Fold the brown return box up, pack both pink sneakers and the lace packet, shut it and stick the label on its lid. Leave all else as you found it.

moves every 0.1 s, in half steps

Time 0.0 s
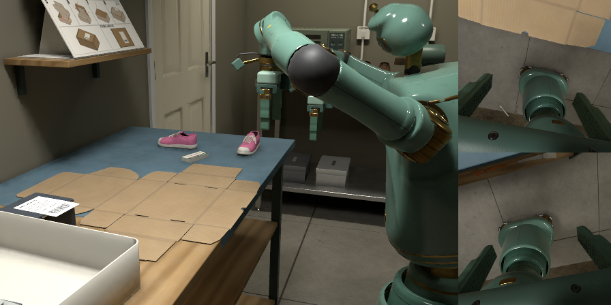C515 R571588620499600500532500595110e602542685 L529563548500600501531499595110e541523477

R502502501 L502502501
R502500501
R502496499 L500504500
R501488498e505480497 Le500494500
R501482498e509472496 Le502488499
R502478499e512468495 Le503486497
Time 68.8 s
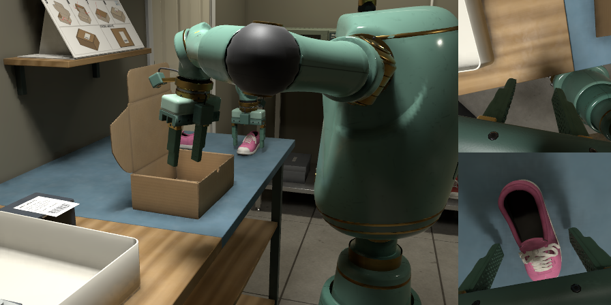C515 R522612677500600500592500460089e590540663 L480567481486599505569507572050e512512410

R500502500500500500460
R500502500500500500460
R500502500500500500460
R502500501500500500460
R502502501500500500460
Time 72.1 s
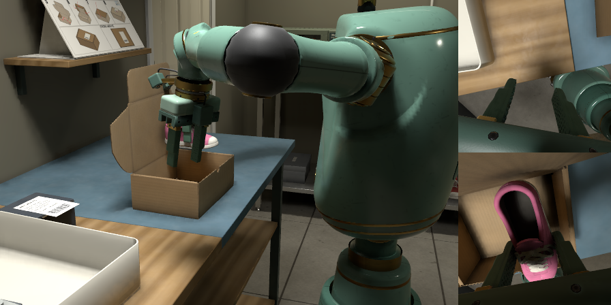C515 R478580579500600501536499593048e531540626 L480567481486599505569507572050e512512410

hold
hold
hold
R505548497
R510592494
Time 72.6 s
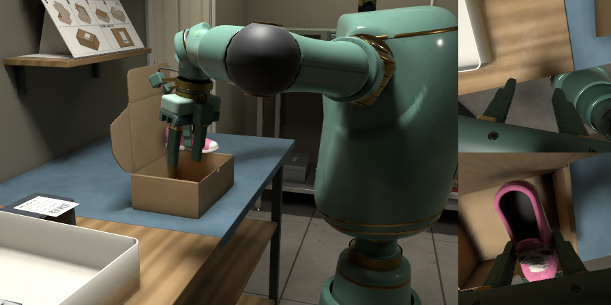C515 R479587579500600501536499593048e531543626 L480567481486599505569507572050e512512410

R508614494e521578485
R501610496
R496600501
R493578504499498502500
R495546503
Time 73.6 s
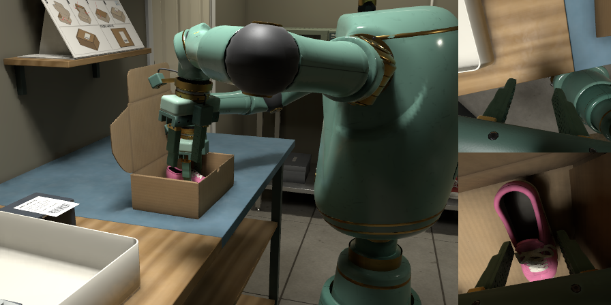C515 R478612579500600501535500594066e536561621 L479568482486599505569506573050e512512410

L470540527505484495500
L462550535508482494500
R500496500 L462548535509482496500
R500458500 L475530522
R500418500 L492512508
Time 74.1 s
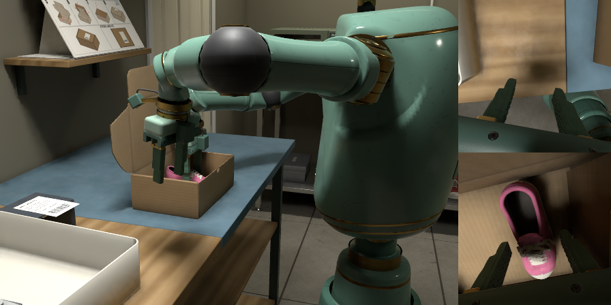C515 R477606579499600500535500594066e536559622 L471578489489599508559500581050e504514417

R500398500 L500502500
R499396502
R499396502501502498500e480428513
R502402501e483430508
R502438501
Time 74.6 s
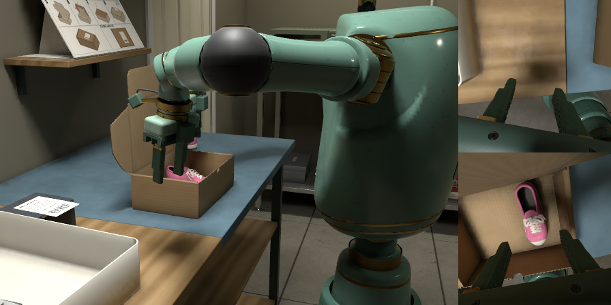C515 R477579579499600501536500593066e531542626 L471577489488599509559500581050e504514417

R500476500
hold
hold
hold
hold
L502500499
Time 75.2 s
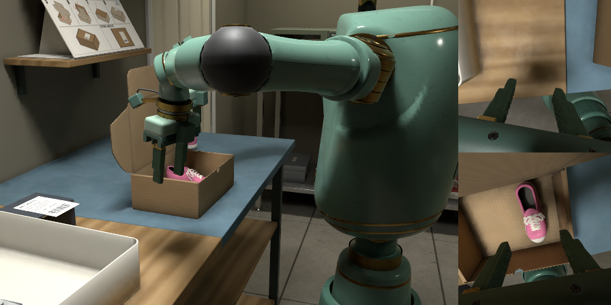C515 R477578579500600501536500593066e530539626 L471577489488599509559500581050e504513417

L504500499
hold
hold
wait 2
Re497498503 L500500500e500498500
R502500501 Le500504500
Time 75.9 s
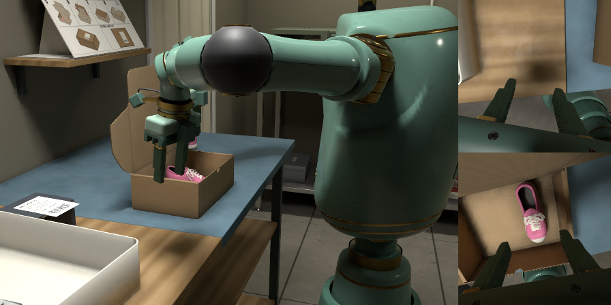C515 R478578579500600500536500593066e530539626 L472577489488599509559500581050e504513417

Re494500507 Le501508498
Re492500506 Le501512498
Re490502508 Le501516498
R500500500e489502510 Le499520498
Re487502509 L500500500e499524498
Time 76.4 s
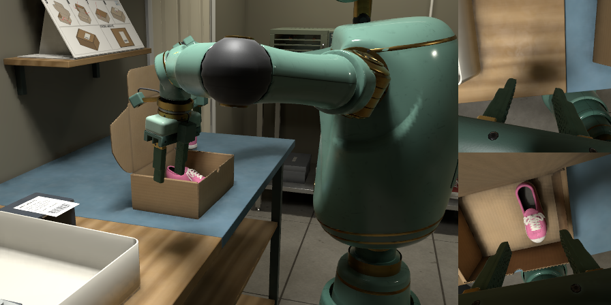C515 R478578579500600501535500593066e528541628 L472577489488599509559500581050e504518416

Re487502509 Le499526498
Re487504509 Le499526498
Re487504509 Le496526499
Re487502509 Le496528499
R500500500e487502509 L500502500e496528501
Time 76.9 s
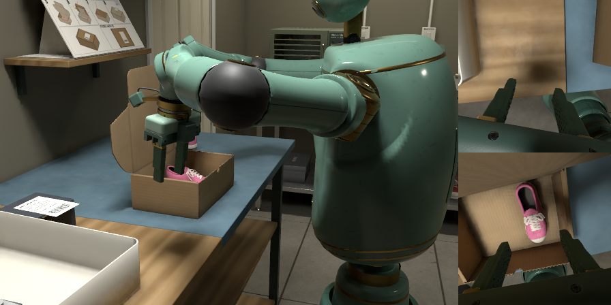C515 R478578579500600500536500593066e524543630 L472577489488599509559500581050e503525415

Re487504509 Le494528500
R500502500e488504507 L500504500e493530502
Re488504507 Le493528502
Re490504508 Le493526502
R502502501e490502506 Le493524502
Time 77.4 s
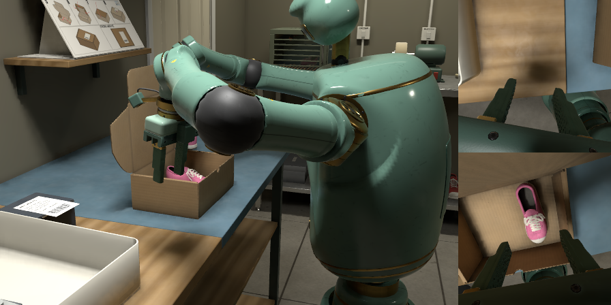C515 R478578579500600500535500594066e521545632 L472577489488599509559500581050e502534415

Re493500504 L500504500e493518502
Re495500503 Le495514503
R500504500e496500501 Le495510503
Re496502501 Le495508503
hold
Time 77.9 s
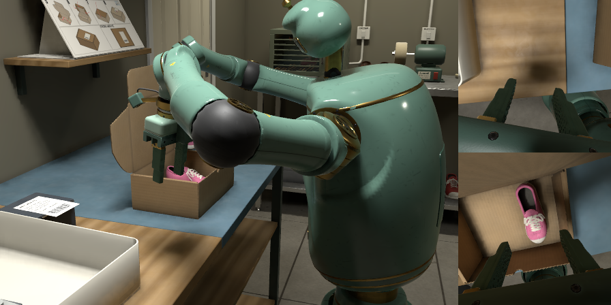C515 R478578579500600500535500594066e520546633 L472577489488599509559500581050e501538416

hold
hold
R502504501
hold
hold
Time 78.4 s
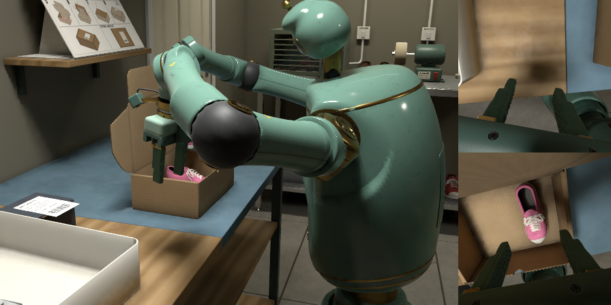C515 R478578579500600500535500594066e519546633 L472577489488599509559500581050e501538416

R511510553501502504524 L466502503508486519500
R522516605504502509500e562506580 L431500504515474537500
R525518631505502514500 L417496507517468546500
R524518628505502514500 L422494506517470544500
R520518629505502512500 L450496503511482528500
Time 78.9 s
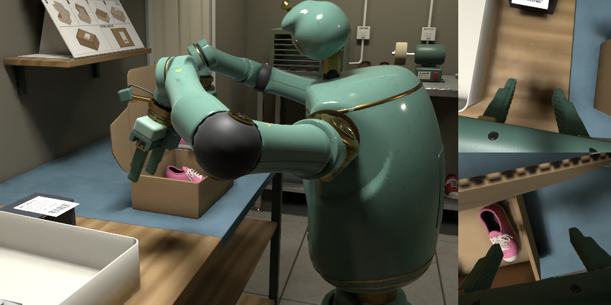C515 R482581603491600503537501593090e534550651 L456576490459590514540504591050e501542414

R513518630507502512500e578538558 L482498499505494512500
R505518632507502512500e571544546
R498516632507502514500
R487516629507502514500
R477518628507502514500
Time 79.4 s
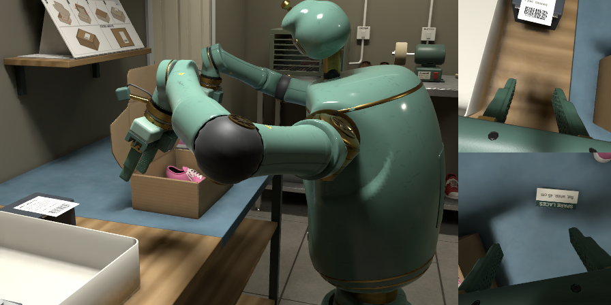C515 R482585638479597508539501592090e553562662 L453576490454588515538504593050e502543414

R466522628507502514500
R461524626507502514500
R455526623507502514500e494542492
R454530620507502514500e483542487
R458538621507502514500e479534486
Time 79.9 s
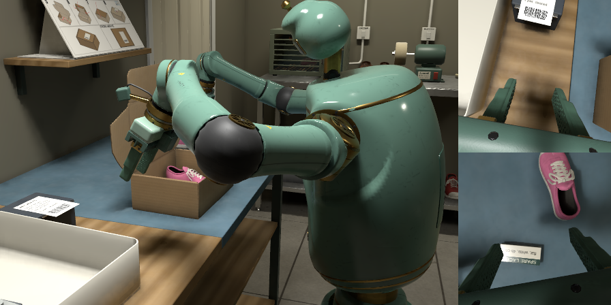C515 R472591670468594513540501592090e554572662 L453576490454588515538504593050e502543414

R464538613507502512500
R479524571506502508500
R491510525
hold
R500502500501500502500
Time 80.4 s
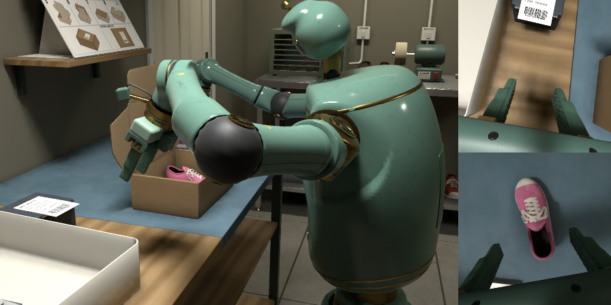C515 R467596686464592516541500591090e551575660 L453576490454588515538504593050e502543414

hold
hold
R476520512502494501500
R453542523502490501500
R451560520500492500500
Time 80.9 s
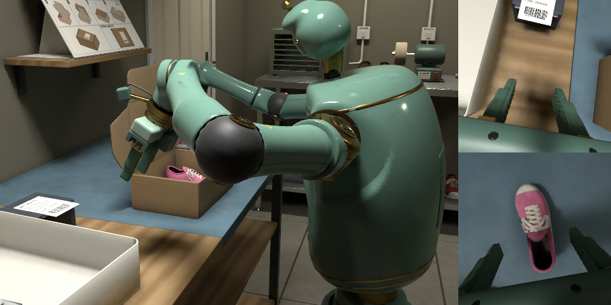C515 R462600689462591515538500593090e546575657 L453576490454588515538504593050e502543414

R467564514
R479556509 L502502501
R486542505
R491524502
hold
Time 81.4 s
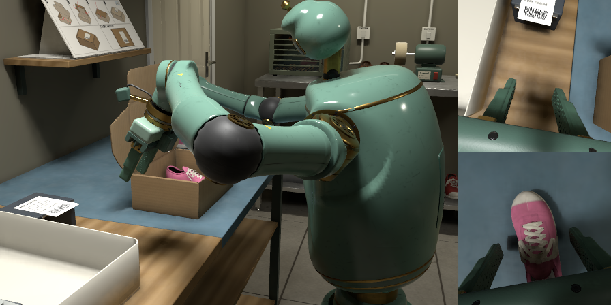C515 R456612691462591515536500593090e541578653 L453576490454588515538504593050e502543414

R500502500
hold
R500502500500500500460
R502502501500500500460
R502500499500500500460
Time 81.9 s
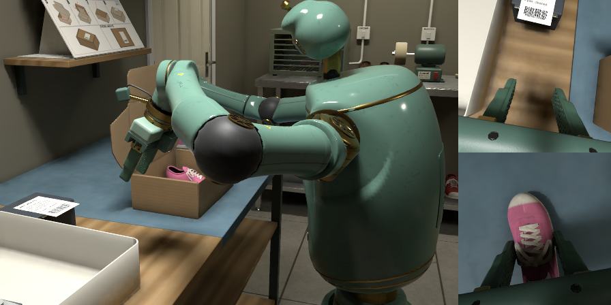C515 R456612691462591515536500593050e541578653 L453576490454588515538504593050e502543414

R501502498500500500460
R500502500500500500490
R500502500499500502490
R500502500499500502490
hold
hold
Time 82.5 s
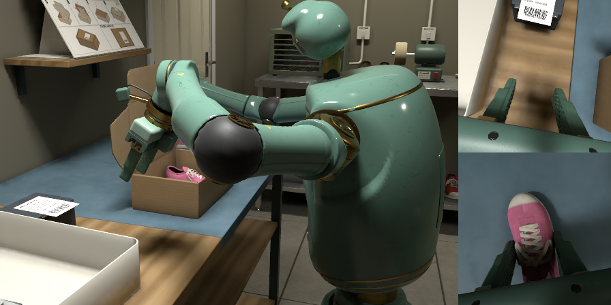C515 R456612691462591515536500593049e541578653 L453576490454588515538504593050e502543414

hold
hold
R518452488
R532404473500500500500
R545396446
R549420416
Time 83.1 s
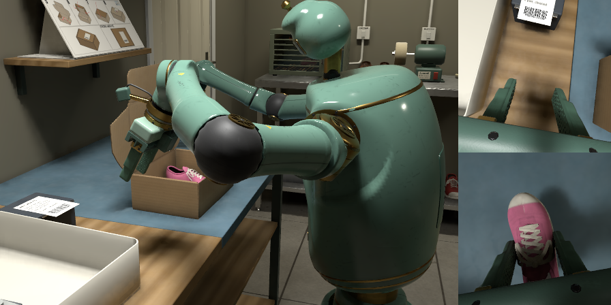C515 R463595683461591516537500593049e547575657 L453576490454588515538504593050e502543414

R550452395499498496500
R551472383498498493500
R555480378
R559480379495500495500
R563480380496500493500
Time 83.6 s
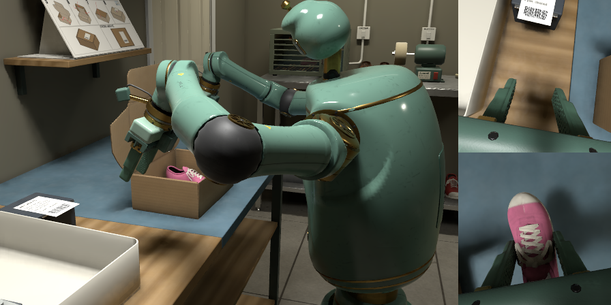C515 R477587652464592515536499593049e557573663 L453576490454588515538504593050e502543414

R564480382496500491500
R566480383494498490500
R564480382494498490500
R553480377494500490500
R538480371497500489500
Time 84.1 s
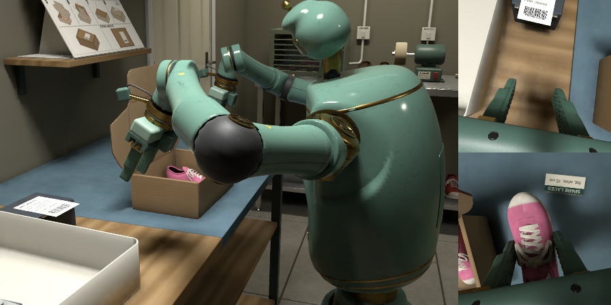C515 R492582621471595511536500593049e555560663 L453576490454588515538504593050e501543414

R516482368497500489500e416440457
R497486369496500491500e406446442
R476488370496500493500e400452426
R461488372497498495500e401460414
R450490375e408468403
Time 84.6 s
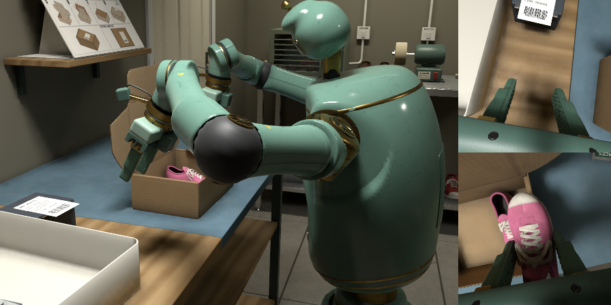C515 R487578587479597509536499593049e531547647 L453576490454588514538504593050e501543414

R445492378498500499500e417474398
R440494381498500499500e427480392
R436494382e435490386
R432494383e445496380
R436494390498500501500e457498381
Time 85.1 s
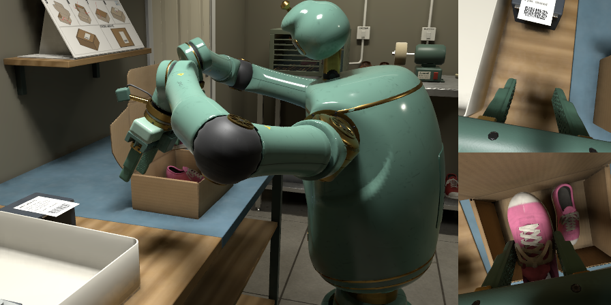C515 R470576556481598509536499593049e512544617 L453576490454588515538504593050e501543414

R461496430
R488500474
R501502498
hold
R501508498
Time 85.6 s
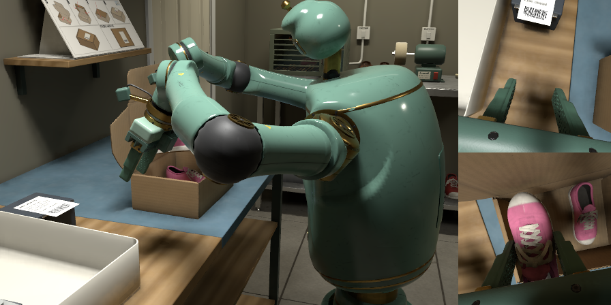C515 R467576551480598507536500593049e509544608 L453576490454588515538504593050e502543414

R502538494
R502572494
R503592497500498500500e493566504
R503594497e495572503
R500592500e499572504
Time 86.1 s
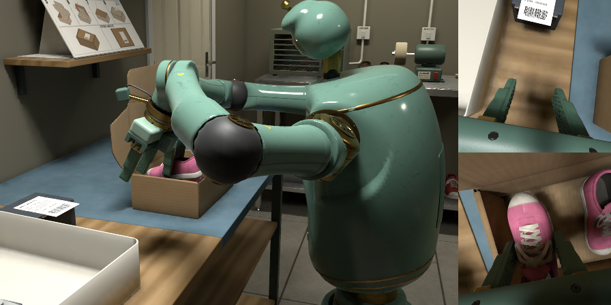C515 R467596549480598508535500594049e508557609 L453576490454588515538504593050e502543414

R495588503e502568501
R493576504
R491558504
R495532503
hold
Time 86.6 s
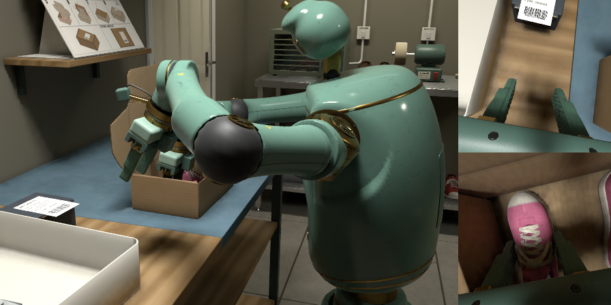C515 R465611550480598507535500594049e509571609 L453576490454588515538504593050e502543414

hold
hold
R500502500501500498518
hold
hold
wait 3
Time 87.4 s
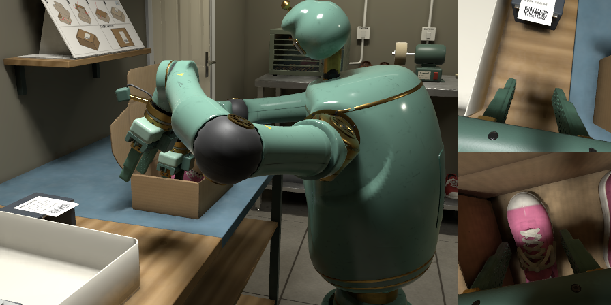C515 R465611550481598508535500594067e509571609 L453576490454588515538504593050e502543414

R500474500
R500422500
R501384502e494408498
R504372507e500402500
R511390530501494498500e511416521
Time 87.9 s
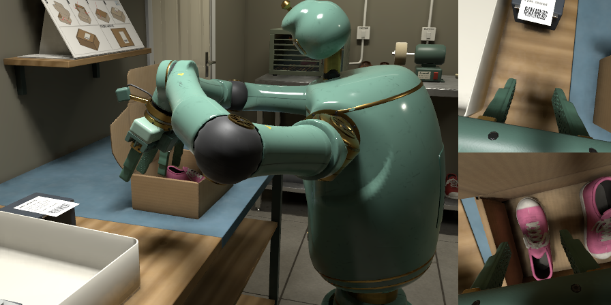C515 R465590551480598507535500594067e508555609 L453576490454588515538504593050e502543414

R522420566501484496500e523442556
R532456597502476494500e535476588
R538488615502472494500e543504602
R542508623502470494500e556510610
R544514623502470492500
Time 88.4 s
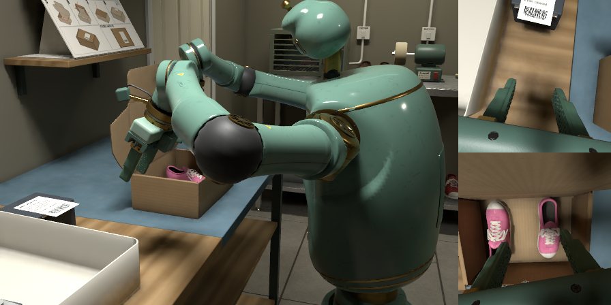C515 R473578575482598504515498599067e518550631 L453576490454588515538504592050e502543414

R546516624503470490500
R544518625502468492500e578516589
R537522626502464492500e582518580
R529526626503460490500e580520567
R518532627503456488500e571524552
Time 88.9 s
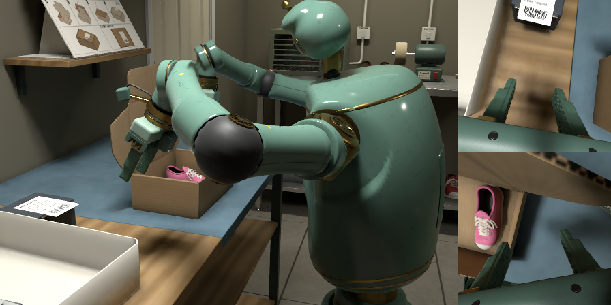C515 R483582608487599501483497599067e538556654 L453576490454588515538504592050e502543414

R506536626503450488500e558524538
R494538625503446490500e543524526
R484540624503444490500e522524512
R476542624503442488500e506516502
R468540622505440489500e486514492
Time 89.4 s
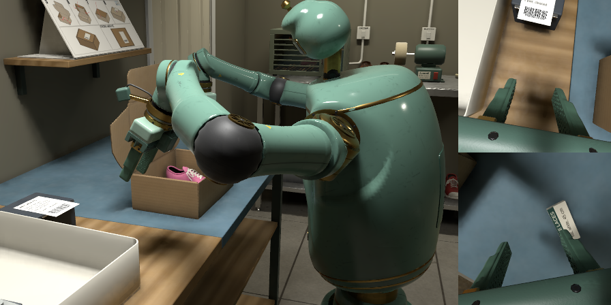C515 R480591640496600498438499579067e547563659 L453576490454588515538504593050e502543414

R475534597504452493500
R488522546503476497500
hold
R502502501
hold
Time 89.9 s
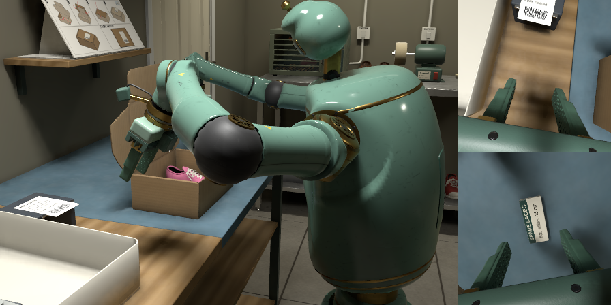C515 R477595653500600500423500563067e545565658 L453576490454588515538504593050e502543414

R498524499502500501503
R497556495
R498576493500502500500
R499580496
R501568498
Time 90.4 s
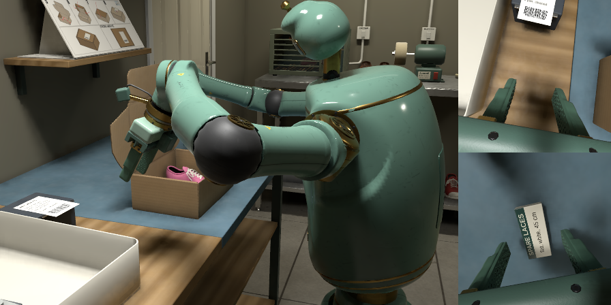C515 R476608652500600500423500564070e545574657 L453576490454588515538504593050e501543414

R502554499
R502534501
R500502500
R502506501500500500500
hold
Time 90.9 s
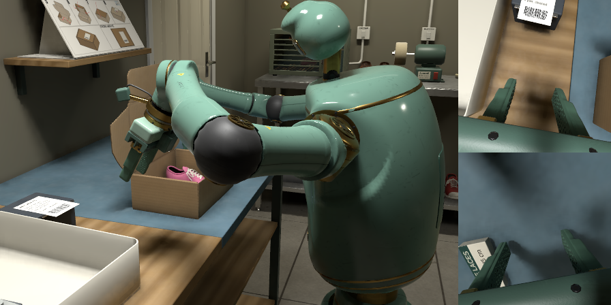C515 R476613652500600500423500564070e546577657 L453576490454588515538504593050e501543414

hold
hold
R514468495
R532440490
R558448482
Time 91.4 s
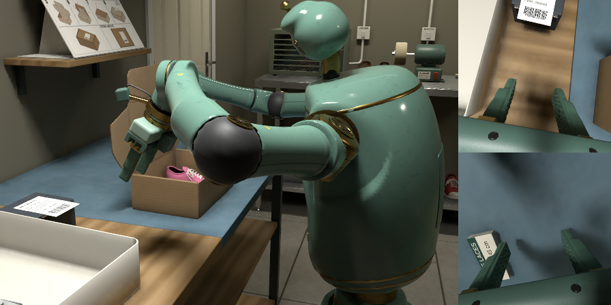C515 R479607651499600500423500564070e548573659 L453576490454588515538504593050e501543414

R578474477
R590490474
R586494473
R557498482
R523500492
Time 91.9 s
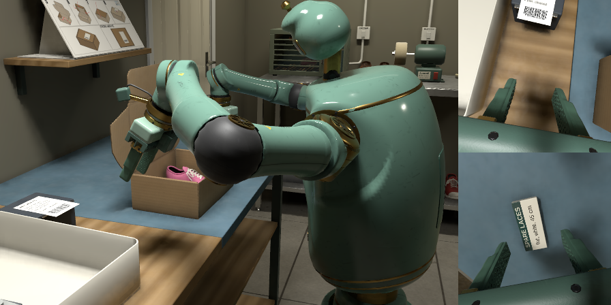C515 R498602645499600501423498564070e565568666 L453576490454588515538504593050e502543414

hold
R502502501
R502508501
R498536493
R493566488
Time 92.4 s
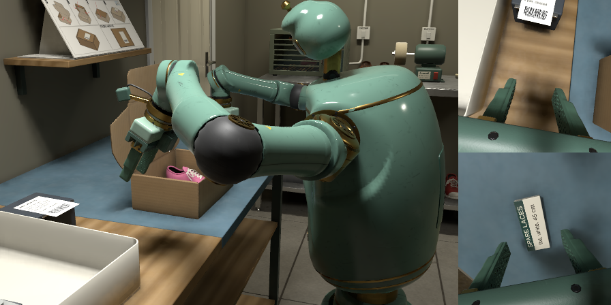C515 R498605645500600500423500564070e565569666 L453576490454588515538504593050e501543414

R494568490
R497552495e502530494
R501528498e501518496
hold
hold
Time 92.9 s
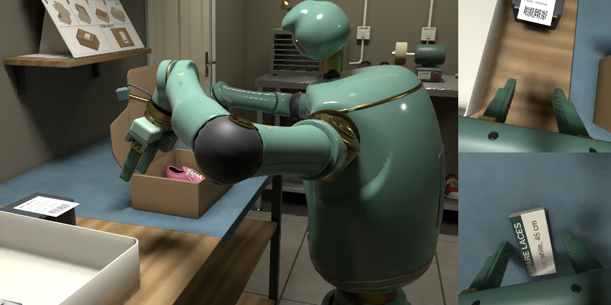C515 R497616643500600500423500564070e565576665 L453576490454588515538504593050e502543414

hold
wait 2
R500502500500500500496
hold
R501502498500500500496
hold
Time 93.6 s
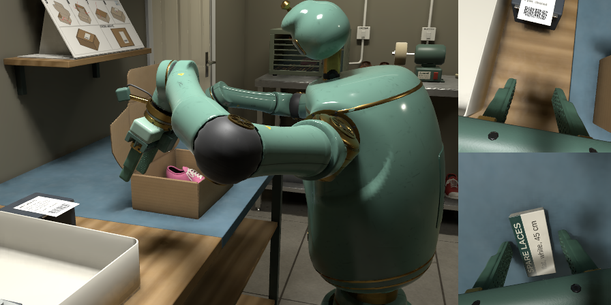C515 R497616643500600500423500564063e565576665 L453576490454588515538504593050e502543414

R502502501500500500496
hold
R502502501500500500496
hold
R500502500500500500496
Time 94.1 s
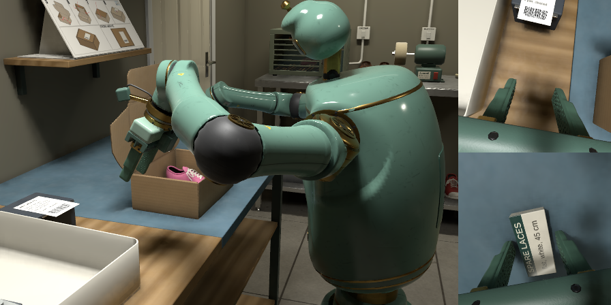C515 R497616643500600500423500564055e565576665 L453576490454588515538504593050e502543414

hold
R500500500500500500496
hold
R502502499500500500496
hold
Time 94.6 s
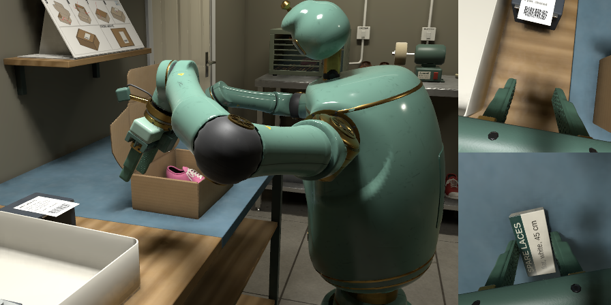C515 R497616643500600500423500564043e565576665 L453576490454588515538504593050e502543414

R500502500500500500496
hold
R500502500500500500496
hold
R502502501500500500496
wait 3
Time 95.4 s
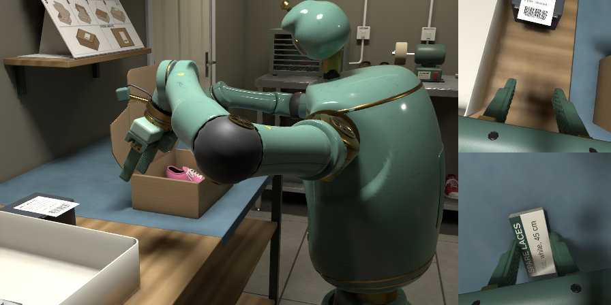C515 R497616643500600500423500564039e565576665 L453576490454588515538504593050e502543414

R501450498500502500500
R498402493500504500500
R493388471502514501500
R488404443502528501500
R487426416500540500500
